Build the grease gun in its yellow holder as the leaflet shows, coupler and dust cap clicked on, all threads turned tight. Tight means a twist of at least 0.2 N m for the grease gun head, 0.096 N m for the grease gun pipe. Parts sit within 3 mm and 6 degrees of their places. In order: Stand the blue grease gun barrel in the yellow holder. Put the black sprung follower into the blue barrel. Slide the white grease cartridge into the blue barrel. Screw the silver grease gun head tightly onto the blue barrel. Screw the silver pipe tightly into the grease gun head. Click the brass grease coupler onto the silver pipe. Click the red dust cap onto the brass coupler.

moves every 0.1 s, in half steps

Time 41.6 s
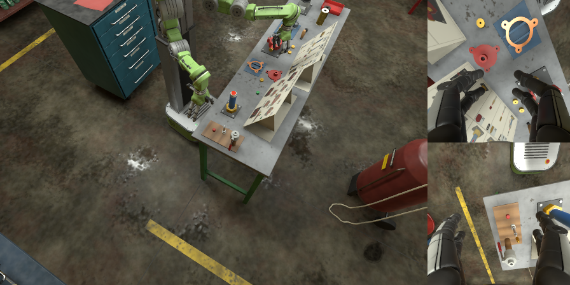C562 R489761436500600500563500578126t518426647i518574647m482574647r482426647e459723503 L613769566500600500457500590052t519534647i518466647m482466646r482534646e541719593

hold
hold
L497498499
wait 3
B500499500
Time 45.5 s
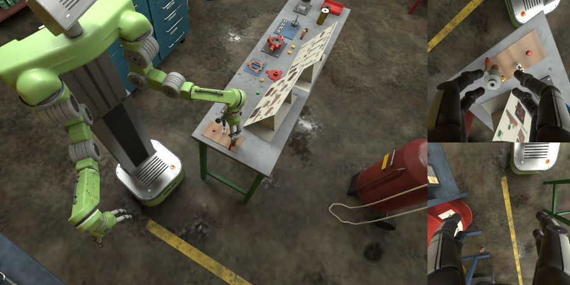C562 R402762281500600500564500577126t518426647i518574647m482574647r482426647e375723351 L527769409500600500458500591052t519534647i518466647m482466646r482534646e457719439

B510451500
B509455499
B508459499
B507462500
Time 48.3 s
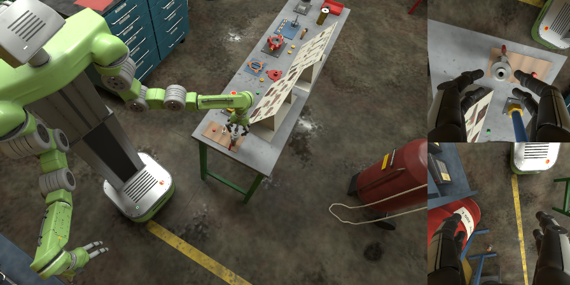C562 R386761251500600500564500577126t518426647i518574647m482574647r482426647e357723319 L539774413500600500404500529052t519534647i518466647m482466646r482534646e462715416

L498498501
hold
hold
L491514492
L485532488500502500500
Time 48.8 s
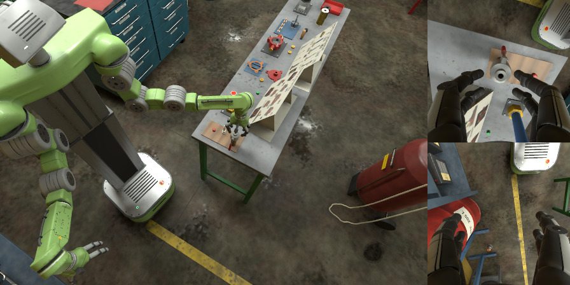C562 R386761251500600500564500577126t518426647i518574647m482574647r482426647e357723319 L538775413500600500404500529052t519534647i518466647m482466646r482534646e461715416

L489546491
L494546496
L497538499
L498524501
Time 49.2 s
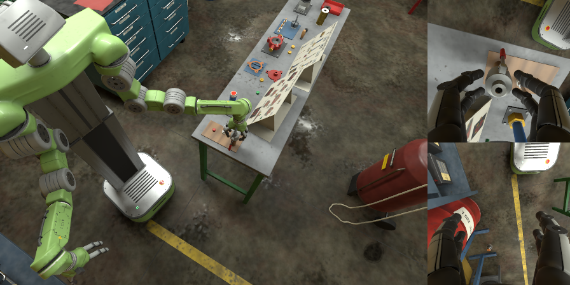C562 R386761251500600500564500577126t518426647i518574647m482574647r482426647e357723318 L537785411499600500405499530052t519534647i518466647m482466646r482534646e460720416

L498510501
L498504501
hold
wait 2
Lt500495500i500505500m500505500r500495500
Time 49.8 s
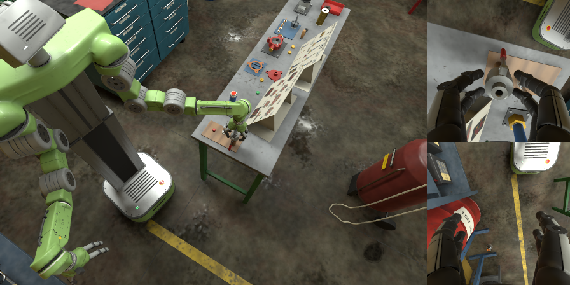C562 R386761251500600500564500577126t518426647i518574647m482574647r482426647e357723318 L537786411500600500405500530052t519534647i518466647m482466646r482534646e460720416

L496500499
L496500499499500498500t500495500i500505500m500505500r500495500
Lt500494500i500505500m500505500r500495500
Lt500494500i500505500m500505500r500495500
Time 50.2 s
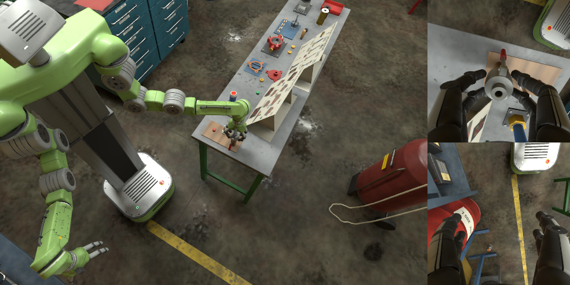C562 R386761251500600500564500577126t518426647i518574647m482574647r482426647e357723318 L537787411501600500405501530041t519528647i518471647m482471647r482529647e459721416

Lt500494500i500505500m500505500r500495500
Lt500500499i500505500m500505500r500495500
Lt500498499i500501500m500501500r500499500
Lt500488496i500516495m500515495r500485495
L498498501t500478492i500527489m500527489r500473489
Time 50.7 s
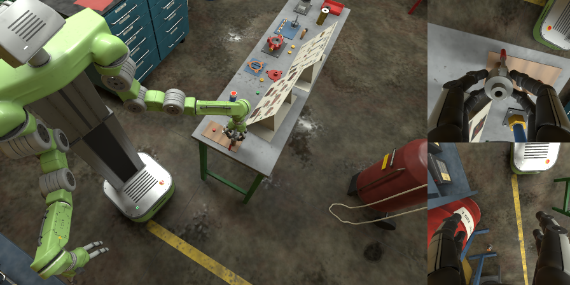C562 R386761251500600500564500577126t518426647i518574647m482574647r482426647e357723318 L537787411500600500405501530034t519525646i518475647m482475646r482525647e459721416

L498494501t499478492i500529488m500528488r500471488
L498486501m500527489r500473489
L496464501t499479492i500530487m500529488r500472488
L493440504
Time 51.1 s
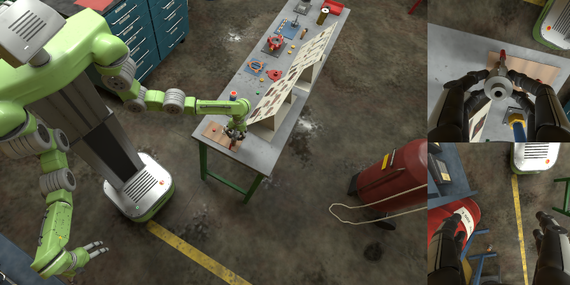C562 R386761251500600500564500577126t518426647i518574647m482574647r482426647e357723319 L537784411500600500405500530030t519522646i518476646m482477646r482523646e459720416

L482418517500498500500
L469412532t499477490i500533485m500532486r500469486
L465414552t499474488i500537482m500535483r500465483e479478520
L469424570501498502500t499473488i500538481m500537482r500464482e486484526
